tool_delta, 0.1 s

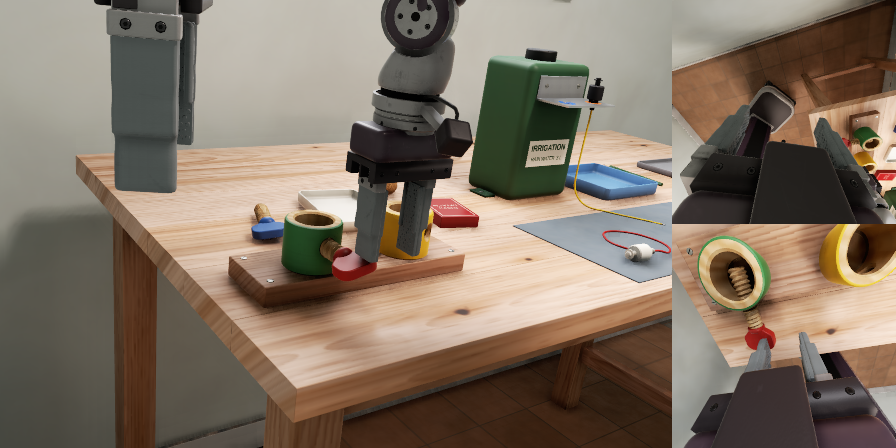R 78 243 641, -1 100 0, 84 1 54, 42. L -90 93 371, 0 100 0, -12 1 99, 94. Camera 1172, 3 33 94, 100 -10 0

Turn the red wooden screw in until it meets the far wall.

R501476492500500500500 L500500500
